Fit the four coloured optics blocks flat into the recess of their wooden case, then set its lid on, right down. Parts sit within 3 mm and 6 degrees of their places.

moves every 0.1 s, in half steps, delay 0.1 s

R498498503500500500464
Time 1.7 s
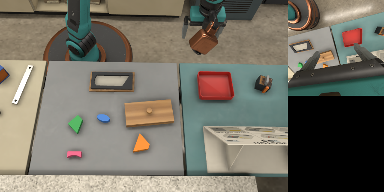C564 R557695404500600500600500500110

R496498499
R493502496498500499500
R483510479493502500500
R470524458487506501500
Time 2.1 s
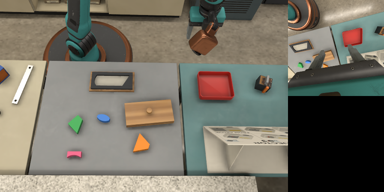C564 R556695403500600499600500500074

R453540430480508501500
R438556406473510501500
R428566389468512500500
R422572380466514501500
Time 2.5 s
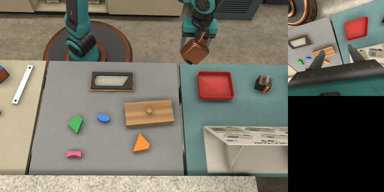C564 R550702392499599489600500495074

R419574376464514503500
R419576373463514504500
R419576373463514504500
R419576373462514506500
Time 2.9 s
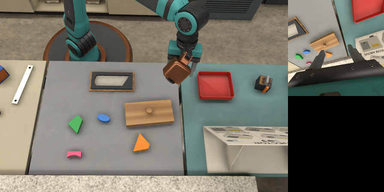C564 R536716370496595469599500487074

R418576375464514507500
R419576373464514507500
R420576374464514507500
R419576373464514507500
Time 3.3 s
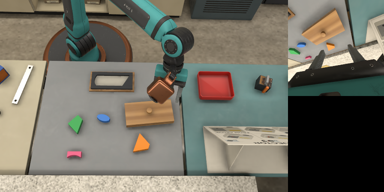C564 R525727352491589455598500480074

R419578376464514510500
R421578377464514510500
R427576386467514509500
R436568402471512507500
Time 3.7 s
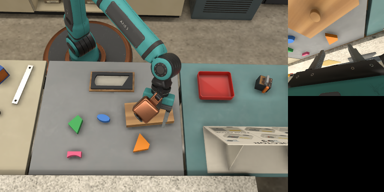C564 R513739332483578440596500472074

R452554427478508507500
R468538454485504504500
R482524476
hold
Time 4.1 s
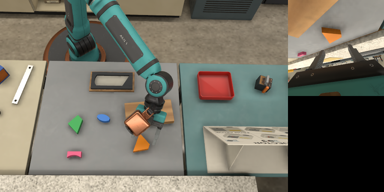C564 R506748320477570433595500468074

R495504497
hold
hold
hold
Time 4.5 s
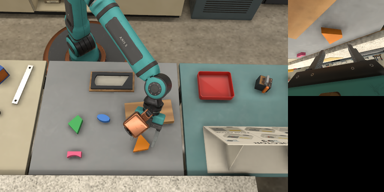C564 R506750319477570432595500468074

hold
hold
hold
R498494503
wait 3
R498498503
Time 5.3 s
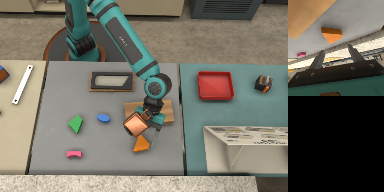C564 R506749319477570432595500468074

R499508502
R499520502
R500534500
R500544500
R500542500
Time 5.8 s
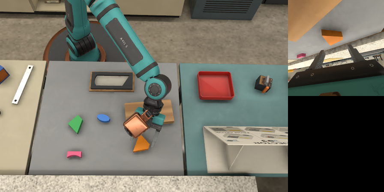C564 R506752319477570432595500468074

R502532501
R499520502
hold
hold
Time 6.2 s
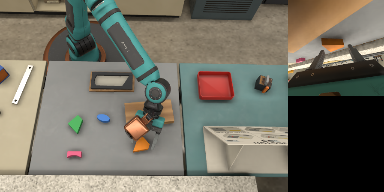C564 R506758319477570432595500468074

hold
R499498502500502500460
R499498502500502500460
R499498502500500500460
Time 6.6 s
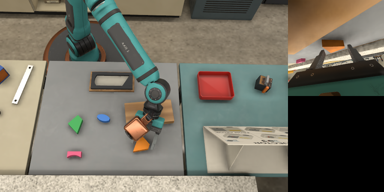C564 R506759319477570432595500468053

R499498502500500500490
R498498503500500500490
R498498503500500500490
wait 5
R497490501
R497480501
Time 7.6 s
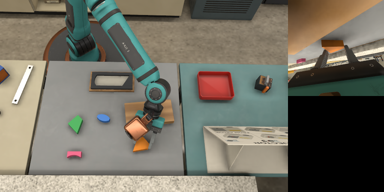C564 R506759319477570432595500468052

R496460507500502500500
R492442519498508499500
R483432547498522499500
R470434576497536498500
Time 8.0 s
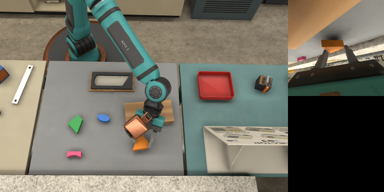C564 R506755320476570432594500467052

R458452614498554496500
R446470645498568496500
R440486662498578496500
R437494672498582496500
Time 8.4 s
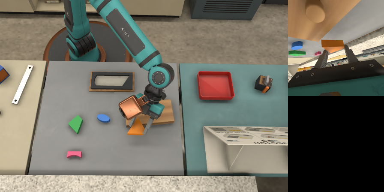C564 R500746334462569438583497445052

R435498676498584496500
R436498678497584498500
R437500677497584498500
R439500673497582498500
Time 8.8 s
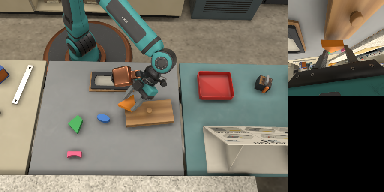C564 R490746361441569458552493415052

R446504656497576498500
R454506633497564501500
R468510594499546502500
R479510560502530501500
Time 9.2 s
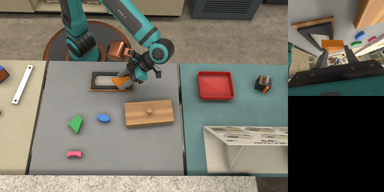C564 R481747386430570483513489401052

R489508531
hold
hold
hold
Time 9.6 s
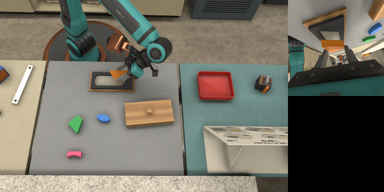C564 R479748393428569493500490401052

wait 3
R499504502
R499510502
R497520501
R497526501498500499500
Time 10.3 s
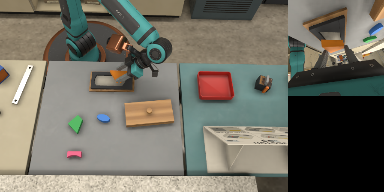C564 R479749393428569493500490401052

R497526501
R499520502
R502514504500500500460
R502506504500500500460
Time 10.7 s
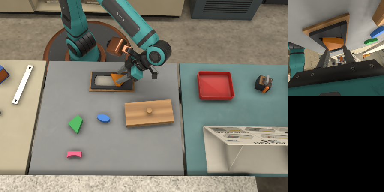C564 R479753393428569492500489401042

R497496501500500500470
hold
hold
hold
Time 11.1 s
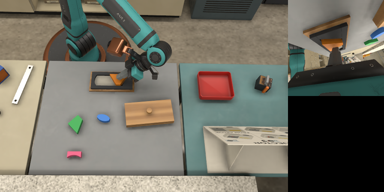C564 R479754393428569492500489401000

hold
R498498503503500499540
R496498502507500500540
R493498503510500499540
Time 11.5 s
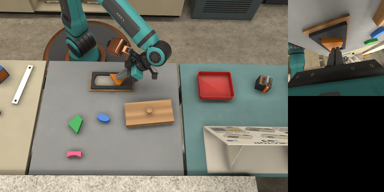C564 R478754393428569493500490400023

R493496503514500500540
R493496503514500500532
R493496503514500500500
hold
